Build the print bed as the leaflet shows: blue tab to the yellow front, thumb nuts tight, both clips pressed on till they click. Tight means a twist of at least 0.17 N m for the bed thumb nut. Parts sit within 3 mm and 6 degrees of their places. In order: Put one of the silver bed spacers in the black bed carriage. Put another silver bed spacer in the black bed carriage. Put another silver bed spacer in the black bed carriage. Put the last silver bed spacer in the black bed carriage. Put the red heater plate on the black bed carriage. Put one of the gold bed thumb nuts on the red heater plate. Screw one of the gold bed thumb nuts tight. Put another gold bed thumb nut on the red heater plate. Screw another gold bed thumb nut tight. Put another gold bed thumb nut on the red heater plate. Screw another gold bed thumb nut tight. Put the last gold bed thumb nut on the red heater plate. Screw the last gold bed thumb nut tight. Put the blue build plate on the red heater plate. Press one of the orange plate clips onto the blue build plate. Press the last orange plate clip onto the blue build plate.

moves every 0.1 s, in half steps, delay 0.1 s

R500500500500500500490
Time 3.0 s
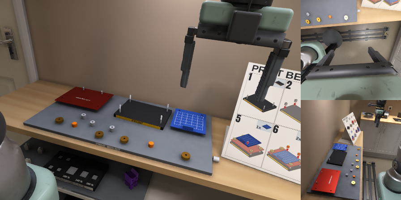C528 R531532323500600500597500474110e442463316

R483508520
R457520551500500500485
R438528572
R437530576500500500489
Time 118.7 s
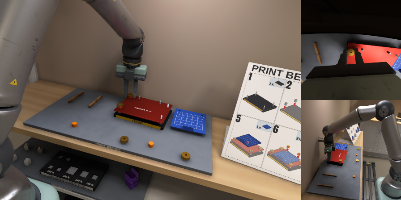C528 R487590425500600500594500467022e451488354

R500500500502610499500
R500500500502610499500
R500500500500610500500
R500500500500610500500
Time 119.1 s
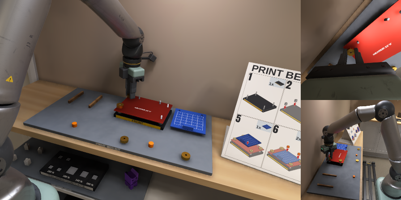C528 R487590425500600500538500408022e447488356

R498500501500608500500
R498500501500610500500
R500500500500610500500
R500500500500602500500
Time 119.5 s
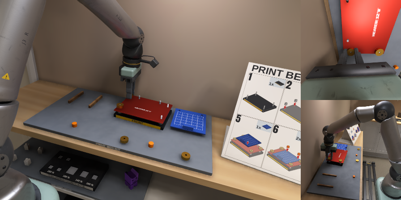C528 R487590425500600500457500410022e443488358

R500500500500562500500
R498500501499522498500
hold
hold
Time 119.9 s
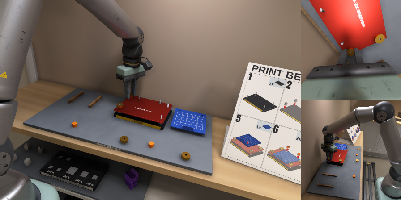C528 R487590425501600500433500425022e442488359

R500500500500452500512
R500500500500406500500
R500500500498390501500
R500500500498390501500
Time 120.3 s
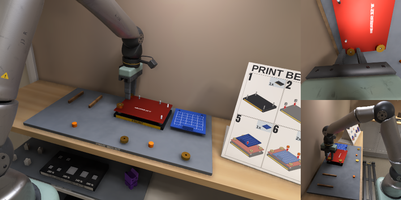C528 R487590425501600500483500401034e444488358

R500500500500390500500
R500500500500390500500
R500500500498390501500
R500500500498390501500e525500486
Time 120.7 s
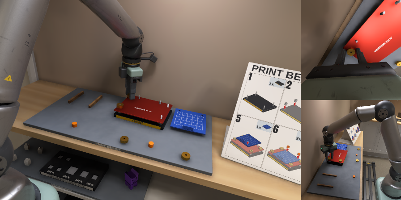C528 R487590425501600500562499422034e448488356

R500500500500390500500
R500500500500392500500
R498500501498390501500
R500500500498390501500
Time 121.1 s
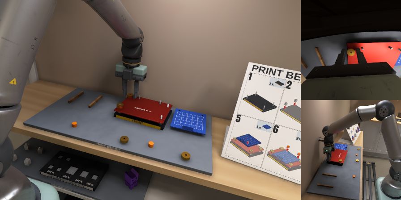C528 R487590425500600499600500494034e453488353

R502500499500392500500
R500500500500392500500
R500500500500390500500
R500502500500390500500
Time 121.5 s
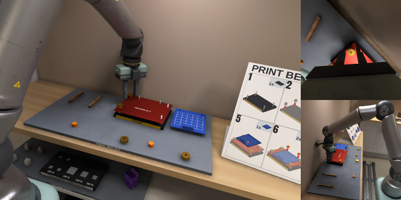C528 R487590425501600500571500570034e457489351

R500502500500390500500
R500500500498390501500
R500498500498390501500
R500500500500406500478
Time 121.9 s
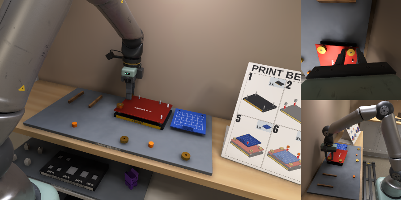C528 R487590425500600499496501600034e462490349

R500502500500484500500
R500500500500566500500
R500500500500604500500
R500500500500610500500
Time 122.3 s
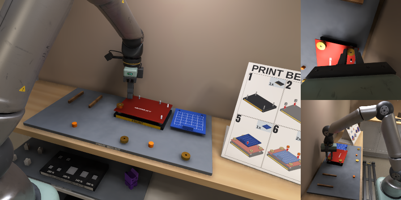C528 R487590425500600499523500597022e460489350

R500500500502610499500
R500500500502610499500
R500500500500610500500
R500500500500610500500
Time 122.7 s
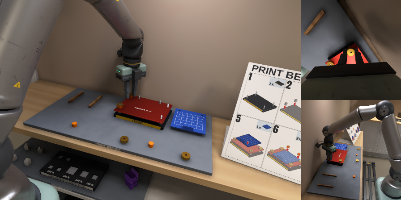C528 R487590425500600500588500548022e455488352

R500500500500610500500
R500500500500610500500e487498506
R500500500500608500500
R500500500500610500500
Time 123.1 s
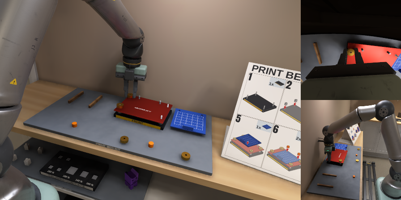C528 R487590425500600500594500467022e451488354

R500500500502610499500
R500500500502610499500
R500500500500610500500
R500500500500610500500
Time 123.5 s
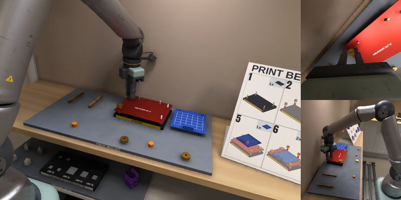C528 R487590425500600500538500408022e447488356

R498500501500608500500
R498500501500608500500
R498500501500610500500
R500500500500602500500
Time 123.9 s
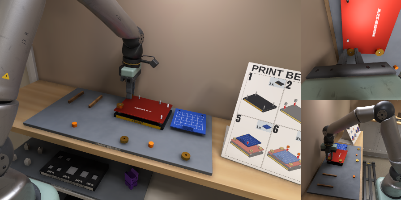C528 R487590425500600500457500410022e443488359

R498500501500564500500
hold
hold
hold
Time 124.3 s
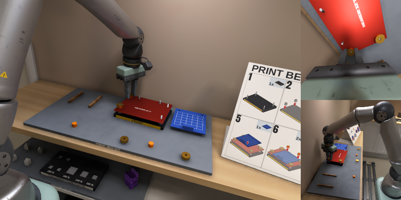C528 R487590425500600500434500425022e442488359

R498500501500452500512
R498500501500406500500
R500500500500390500500
R502500499500390500500
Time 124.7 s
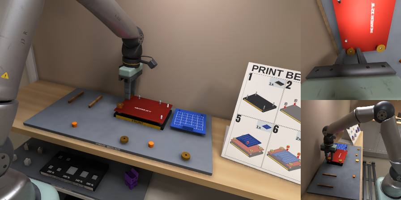C528 R487590425500600500483500401034e444488358

R502500499500390500500
R500500500500390500500
R500500500500390500500e524502487
R500500500497390500500
